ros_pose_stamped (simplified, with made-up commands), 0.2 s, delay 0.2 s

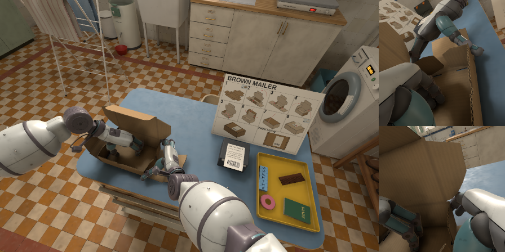R 748 -71 36, 2 76 -64, 100 -4 -2, 119, tips 19 -34 139, 29 148 140, 5 150 140. L 745 50 23, 0 0 -100, -41 91 0, 68, tips 22 -14 153, 30 -102 154, 6 -103 154. Base. Camera 443 -298 730, 60 14 -79, 28 -96 5
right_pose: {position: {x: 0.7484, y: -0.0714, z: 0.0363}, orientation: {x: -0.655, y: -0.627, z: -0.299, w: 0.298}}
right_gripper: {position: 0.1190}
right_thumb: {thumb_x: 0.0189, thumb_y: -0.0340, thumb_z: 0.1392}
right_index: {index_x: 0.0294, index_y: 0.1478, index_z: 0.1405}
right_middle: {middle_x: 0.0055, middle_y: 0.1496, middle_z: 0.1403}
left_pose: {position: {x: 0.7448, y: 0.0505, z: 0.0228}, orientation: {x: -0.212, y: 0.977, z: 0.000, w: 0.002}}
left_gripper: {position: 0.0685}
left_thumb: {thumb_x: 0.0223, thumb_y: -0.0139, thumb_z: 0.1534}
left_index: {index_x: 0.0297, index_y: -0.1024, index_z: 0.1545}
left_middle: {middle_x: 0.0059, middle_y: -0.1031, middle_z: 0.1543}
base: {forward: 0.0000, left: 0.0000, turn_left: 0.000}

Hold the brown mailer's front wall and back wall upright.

right_pose: {position: {x: 0.7503, y: -0.0724, z: 0.0361}, orientation: {x: -0.657, y: -0.625, z: -0.297, w: 0.298}}
right_thumb: {thumb_x: 0.0212, thumb_y: -0.0316, thumb_z: 0.1407}
right_index: {index_x: 0.0297, index_y: 0.1467, index_z: 0.1413}
right_middle: {middle_x: 0.0055, middle_y: 0.1491, middle_z: 0.1407}
left_pose: {position: {x: 0.7432, y: 0.0498, z: 0.0077}, orientation: {x: -0.212, y: 0.977, z: 0.001, w: 0.000}}
left_gripper: {position: 0.0538}
left_thumb: {thumb_x: 0.0223, thumb_y: -0.0220, thumb_z: 0.1533}
left_index: {index_x: 0.0298, index_y: -0.1058, index_z: 0.1547}
left_middle: {middle_x: 0.0054, middle_y: -0.1007, middle_z: 0.1548}
base: {forward: -0.0001, left: 0.0000, turn_left: 0.000}
